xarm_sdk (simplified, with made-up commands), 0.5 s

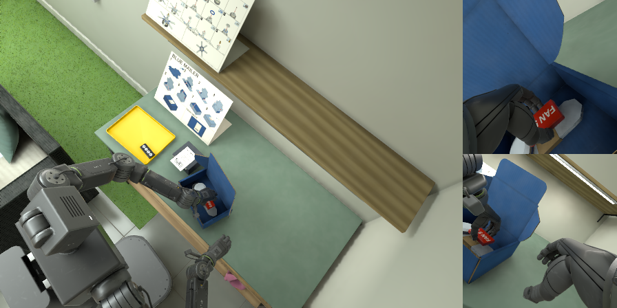R 446 -222 137, 33 19 -93, 94 1 34, 52, tips 12 7 105, 18 71 105, 3 71 105, -10 72 102, -23 74 92. L 543 -39 54, 7 -2 -100, -98 20 -7, 35, tips 13 -15 104, 18 -62 105, 3 -62 105, -11 -62 102, -23 -57 92. Base. Camera 213 -323 1505, 36 25 -90, 76 -64 12
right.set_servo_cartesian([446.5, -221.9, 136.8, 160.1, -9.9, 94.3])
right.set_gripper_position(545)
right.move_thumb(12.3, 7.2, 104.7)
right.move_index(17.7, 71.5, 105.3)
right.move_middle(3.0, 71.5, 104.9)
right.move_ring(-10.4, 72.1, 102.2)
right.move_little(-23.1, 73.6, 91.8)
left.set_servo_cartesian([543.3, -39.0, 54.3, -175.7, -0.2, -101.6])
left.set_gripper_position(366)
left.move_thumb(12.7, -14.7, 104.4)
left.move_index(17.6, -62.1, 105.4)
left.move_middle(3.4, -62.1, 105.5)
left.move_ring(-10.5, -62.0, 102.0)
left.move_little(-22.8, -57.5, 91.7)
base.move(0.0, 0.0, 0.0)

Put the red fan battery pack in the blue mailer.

right.move_index(17.6, 71.3, 105.2)
right.move_middle(3.0, 71.6, 104.9)
right.move_ring(-10.4, 72.3, 102.2)
right.move_little(-23.1, 73.7, 91.8)
left.set_servo_cartesian([542.4, -38.4, 24.4, -180.0, 0.3, -98.7])
left.set_gripper_position(213)
left.move_thumb(13.4, -35.7, 99.4)
left.move_index(17.3, -50.2, 103.0)
left.move_middle(3.1, -55.2, 103.9)
left.move_ring(-10.3, -59.9, 102.0)
left.move_little(-22.9, -57.3, 91.6)
